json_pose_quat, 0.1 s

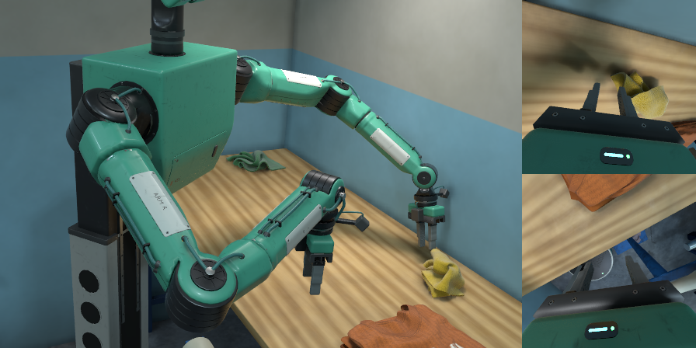R 461 -52 1019, 0 -1 -100, 55 -84 1, 62. L 612 570 861, 22 -17 -96, 76 -58 28, 34. Base. Camera 799 -1106 1696, -38 85 -37, 90 43 6
{"right": {"position": [0.461, -0.052, 1.019], "rotation": [0.007, 0.958, 0.287, -0.003], "gripper": 0.062}, "left": {"position": [0.612, 0.570, 0.861], "rotation": [0.126, 0.888, 0.438, 0.059], "gripper": 0.034}, "base": [0.000, 0.000, 0.000]}

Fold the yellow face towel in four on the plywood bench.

{"right": {"position": [0.462, -0.053, 1.019]}, "left": {"position": [0.615, 0.568, 0.849]}}
